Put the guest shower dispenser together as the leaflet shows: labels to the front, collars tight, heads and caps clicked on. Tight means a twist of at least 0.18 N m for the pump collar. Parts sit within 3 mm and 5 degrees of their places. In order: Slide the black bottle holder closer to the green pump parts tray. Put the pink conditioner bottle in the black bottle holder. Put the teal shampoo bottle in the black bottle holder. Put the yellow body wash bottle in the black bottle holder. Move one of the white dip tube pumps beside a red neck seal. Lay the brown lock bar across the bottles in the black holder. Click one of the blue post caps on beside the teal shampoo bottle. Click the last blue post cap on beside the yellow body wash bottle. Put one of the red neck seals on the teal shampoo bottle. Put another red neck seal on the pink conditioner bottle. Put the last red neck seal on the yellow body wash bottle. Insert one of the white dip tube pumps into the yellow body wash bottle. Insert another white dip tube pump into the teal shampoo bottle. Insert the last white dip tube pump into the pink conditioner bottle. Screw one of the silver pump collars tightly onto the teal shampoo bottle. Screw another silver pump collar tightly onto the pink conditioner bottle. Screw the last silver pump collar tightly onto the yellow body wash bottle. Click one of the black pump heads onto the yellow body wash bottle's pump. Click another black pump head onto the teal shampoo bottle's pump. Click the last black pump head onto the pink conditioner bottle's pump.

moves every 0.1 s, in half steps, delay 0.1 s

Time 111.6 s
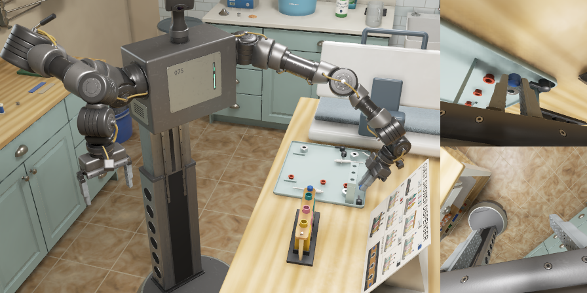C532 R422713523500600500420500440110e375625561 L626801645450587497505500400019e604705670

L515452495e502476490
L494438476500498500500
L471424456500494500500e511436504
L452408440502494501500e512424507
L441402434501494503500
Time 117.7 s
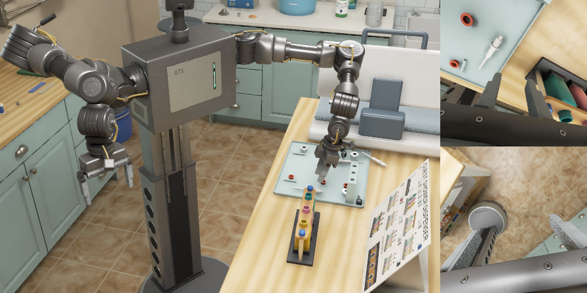C532 R422713523500600500420500440110e375625561 L586787644484599500494499400039e612692696

L542542613498528470500
L530538581497520478500
L517530540498510489500
L507522517499504496500
L504514506501502498500
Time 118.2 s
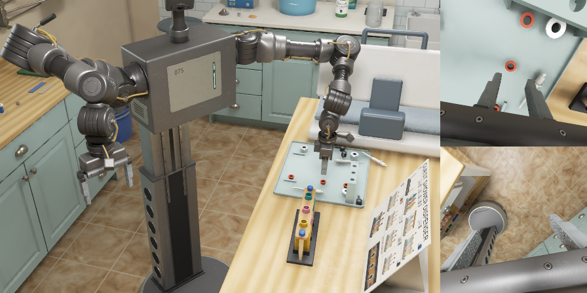C532 R422712523500600500420500440110e375625561 L592795661499600500480499402039e611695710

hold
hold
L499500502
hold
hold
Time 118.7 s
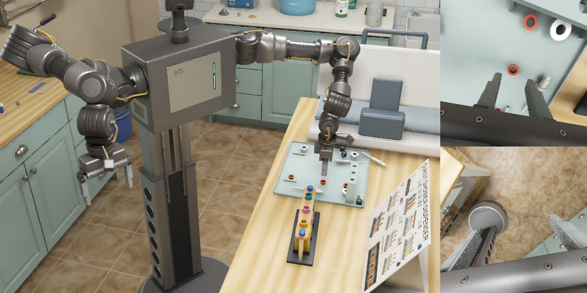C532 R422713523500600500420500440110e375625561 L593796662500600500479500402039e611695710

L500520500e500504489
L500540500
L500548500
L500542500
L500538500
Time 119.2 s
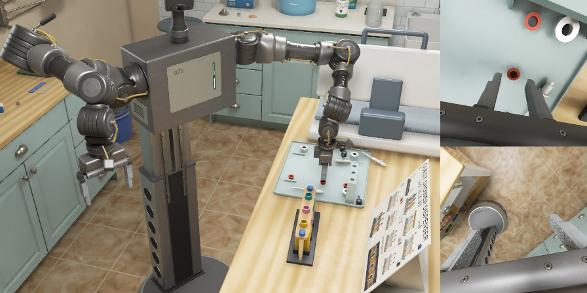C532 R422713523500600500420500440110e375625561 L593803662500600500479500402039e611699708

L499532502
L499518502
L500506500
hold
L500500500500500500473
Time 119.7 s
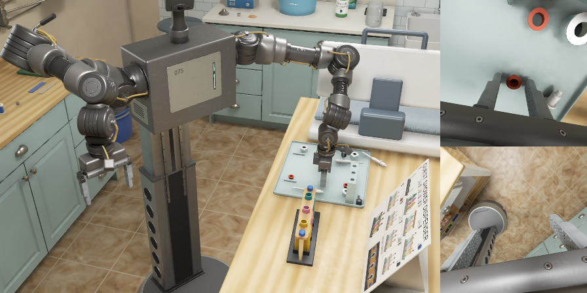C532 R422713523500600500420500440110e375625561 L593809662500600500479500402039e610702707

hold
hold
hold
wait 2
L498482495
L494460487
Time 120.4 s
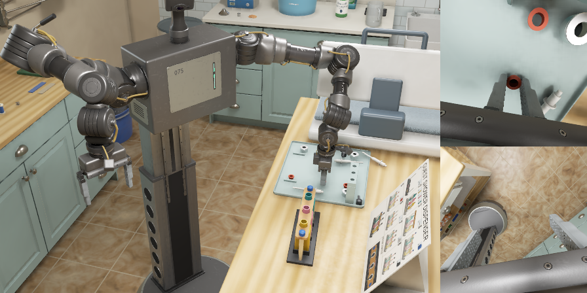C532 R422713523500600500420500440110e375625561 L593809662500600500479500402022e610701707

L484436462
L470422436501502498500
L462410412
L457408402503502499500e498448393
L453414396504502501500e490446381
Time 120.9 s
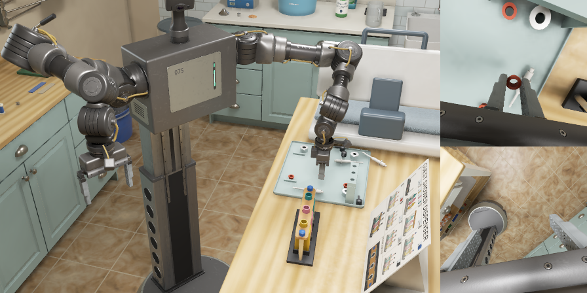C532 R422712523500600500420500440110e375625561 L587791648501600500478500402022e611692693

L452422391504504501500e482436374
L449432388e470440377
L450442391e460440381
L458458410500502500500e459448402
L473474439e468464435
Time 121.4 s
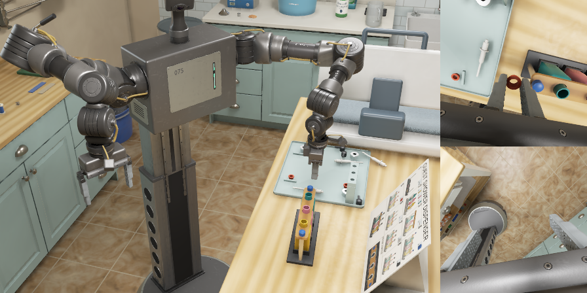C532 R422712523500600500420500440110e375625561 L574773621500600502477502403022e603677663

L485486465
L492492480
L497496490
L499498497
hold
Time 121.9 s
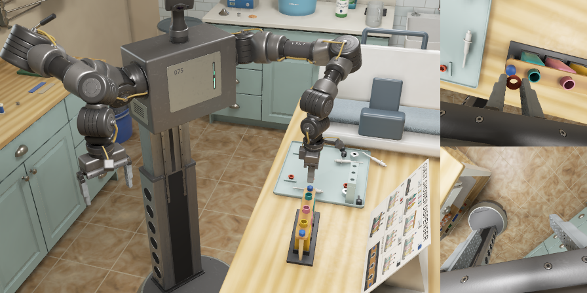C532 R422712523500600500420500440110e375625561 L571770614500600502476502403022e601675658

hold
hold
L495512479
L492526459
L486534450
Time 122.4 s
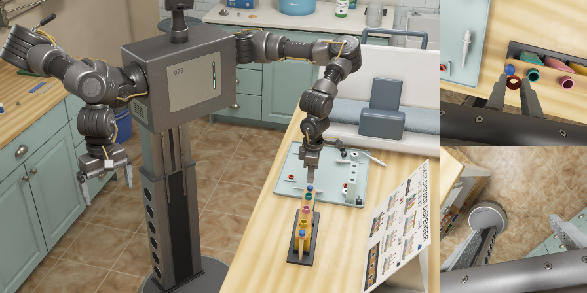C532 R422712523500600500420500440110e375625561 L570772611500600502476502403022e599677655

L488532457501502498500
L492522474501516498500
L497510490498532499500
L500504500498542499500
L501504503498542499500
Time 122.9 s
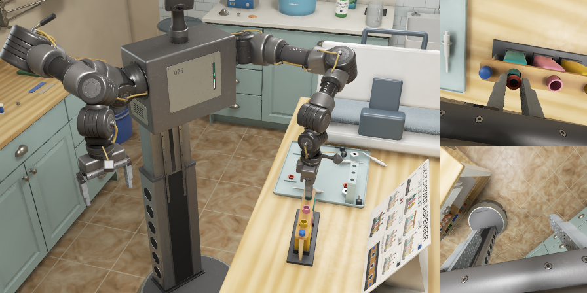C532 R422713522500600500420500440110e375625561 L568777604501600502462502407022e595680649

L501506503500538500500
L501510503502530501500
L502510501502518501500
L501510503502508501500
hold
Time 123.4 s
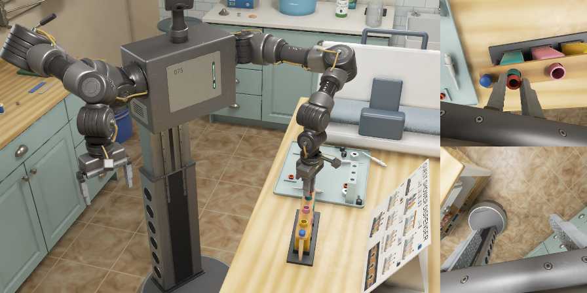C532 R422713523500600500420500440110e375625560 L568777604502600501440502420022e595679649

hold
hold
L500504500502500501514
L500500500502500501509
hold
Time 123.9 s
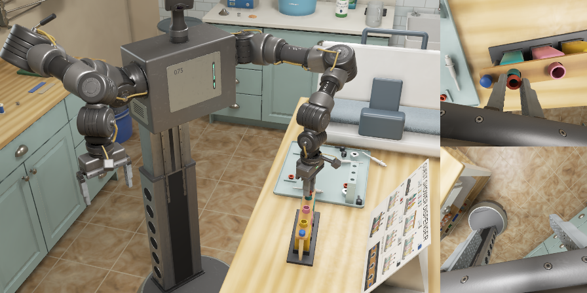C532 R422713523500600500420500440110e375625561 L568777604501600502440502420034e595679648

hold
hold
hold
hold
hold
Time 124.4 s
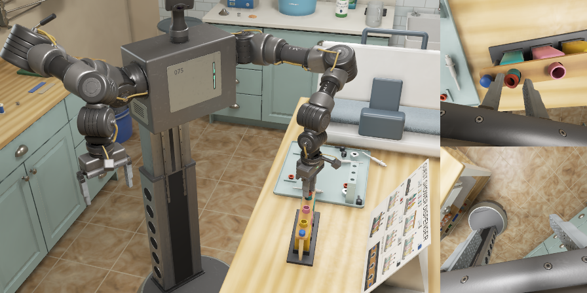C532 R422713523500600500420500440110e375625561 L568777604501600502440502420031e595679648

hold
L500490500
L500482500500500500469
L499484497
L498494495
hold
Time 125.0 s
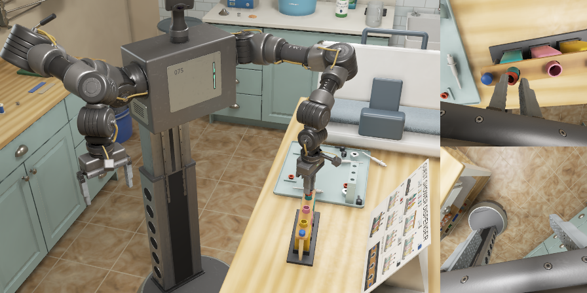C532 R422713523500600500420500440110e375625561 L568775603501600502440502420004e595677648

hold
L500510500e499500497
L500520500
L500520500
L500514500
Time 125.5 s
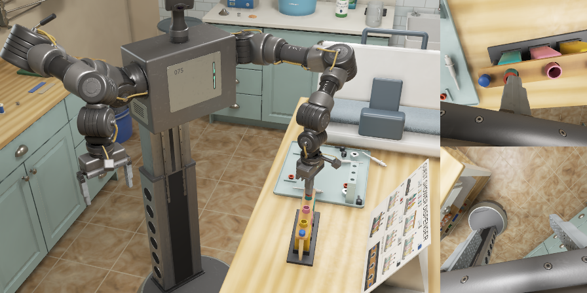C532 R422713523500600500420500440110e375625561 L568778603501600502440502420000e594679647

L500506500
hold
hold
L502488501500500500536
L502476501
L500476500
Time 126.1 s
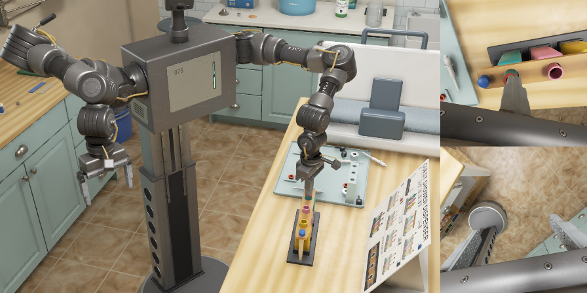C532 R422713523500600500420500440110e375625561 L569776603501600502440502420000e594677648

hold
hold
hold
hold
hold
hold
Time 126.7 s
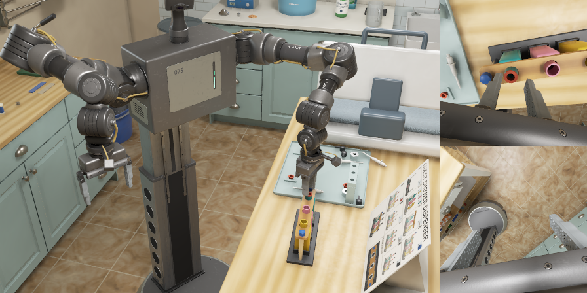C532 R422713523500600500420500440110e375625561 L568775603501600502440502420036e594677648

hold
L499484502
L499472508500504500505
L498478529498514499500
L496500558500526500500
L493522589500540500497
